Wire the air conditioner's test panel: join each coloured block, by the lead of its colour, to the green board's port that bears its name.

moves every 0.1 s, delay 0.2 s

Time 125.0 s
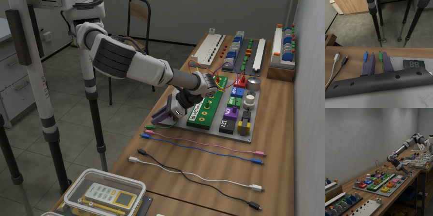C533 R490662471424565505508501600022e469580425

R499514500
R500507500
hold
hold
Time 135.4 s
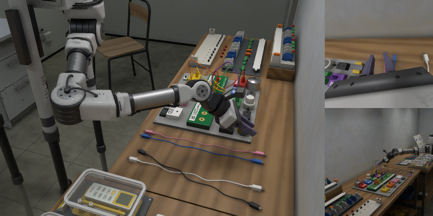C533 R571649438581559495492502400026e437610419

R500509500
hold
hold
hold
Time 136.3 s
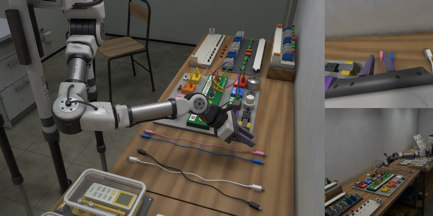C533 R572658436582557492490501401026e436621422

R509522498
R504518500
R501512499
R500506500
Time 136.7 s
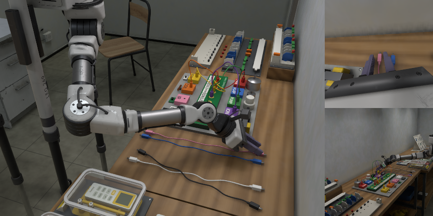C533 R579665434582557492490500400026e442624424

hold
R500502500
hold
R500502500500500500474
hold
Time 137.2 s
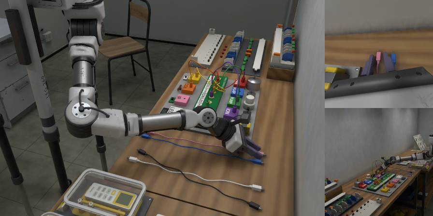C533 R579668434582557491490500401026e442626424

hold
hold
hold
hold
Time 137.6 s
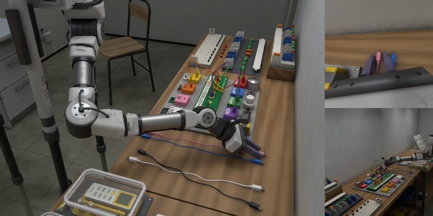C533 R579668434582557492490500401020e442627425

hold
hold
R500489500e501489495
R500475500500500501500
R500460500500498502500
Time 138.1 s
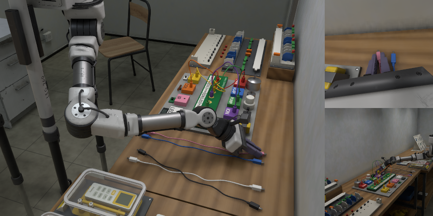C533 R579668434582557492490500401011e442627425

R500452499500496504500
R500450499500492506500
R499454501500488509500
R497468504499483513500
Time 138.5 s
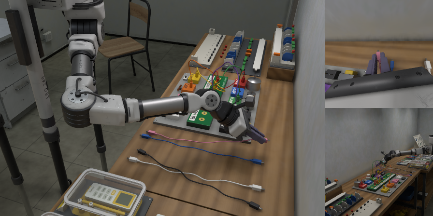C533 R579653434580559494493499400011e443614420

R496482508498479515500
R494493513497477516500
R491499515496477517500
R488500517494477516500
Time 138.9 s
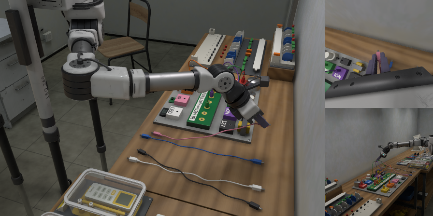C533 R578638436566574513521498402011e449591418

R485500517493477515500
R482501517491477515500
R480501517490477514500
R479500516489478513500
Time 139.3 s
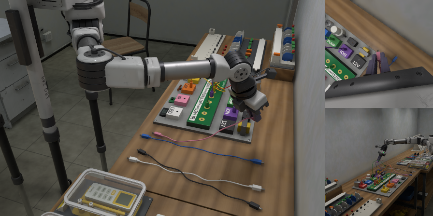C533 R572638444540589523553498415011e458586420

R479500515488478512500
R480500515487477511500
R480500516486477510500
R480500516485478509500
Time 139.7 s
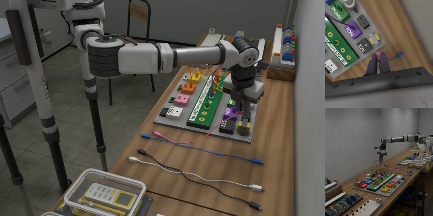C533 R563638451515597516578498438011e465579423

R480500515485478507500
R480500515484477506500
R480500515484477505500
R480499515484478503500
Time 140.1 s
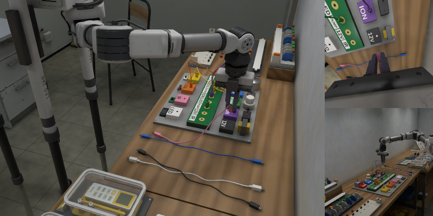C533 R555639458501600497595498468011e470571427

R480500516484478502500e504485507
R480500516484478500500e503496503
R481499516484478499500e503499502
R480499516484478497500e501496502
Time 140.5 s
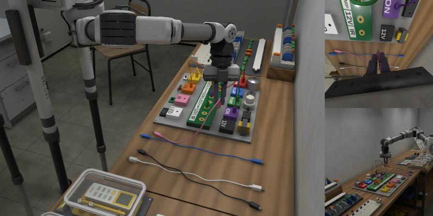C533 R546639465502596472600498501011e473563430

R479501517484479496500e502503500
R481509515487481496500e504507500
R486517512490485497500e508506502
R492521507494492498500
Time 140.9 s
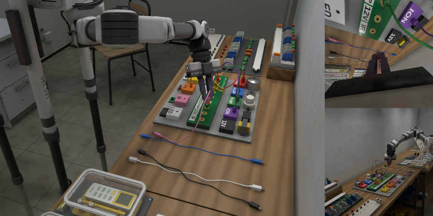C533 R538639472519586453594498533011e473563431

R497520503498497499500
R500513501
hold
hold
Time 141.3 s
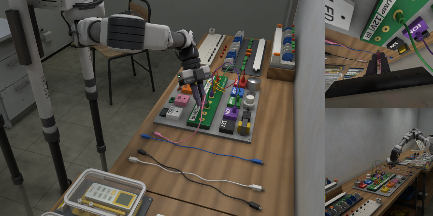C533 R535647474526582449590499544011e477566432

hold
hold
R501509502
R501518504
R501520503
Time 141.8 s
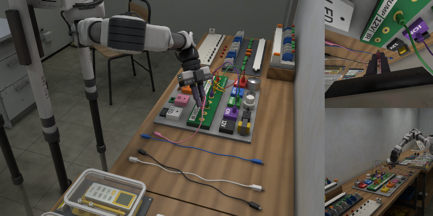C533 R535648475526582449590498544011e477567432

R500515501
R500510500
R500507500
R500505500
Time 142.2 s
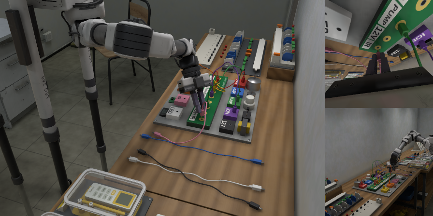C533 R535655476526582449590498544011e481571432

R500506500
R500507500
R500509500
R499511500
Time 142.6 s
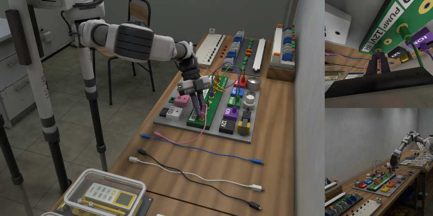C533 R535658476527582449590498544011e481573433

R499512500
R499510500
hold
hold
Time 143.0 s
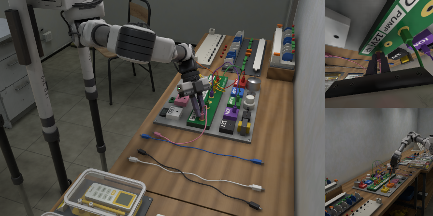C533 R535659476527581448590498544011e483574433

R499505500
R499500500
R499499500
hold
hold
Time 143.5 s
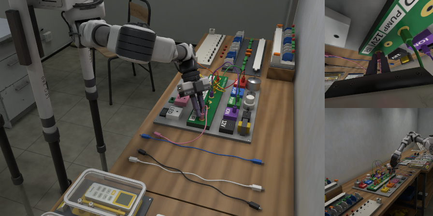C533 R535659476526582449590498544011e482574433

R499499500500500500511
hold
hold
hold
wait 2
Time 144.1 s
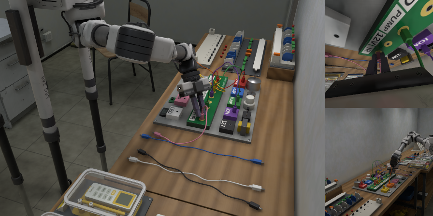C533 R535659476527582449590498544011e482574433

R497498506
R491495518
R485494521504498503500
R481495514511496507500e480502486
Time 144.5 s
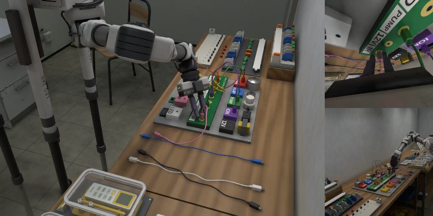C533 R535659476526582449590498544022e482574433

R479497501518494510500
R480499489522492513500
R482500483523490515496
R483501481523490516500
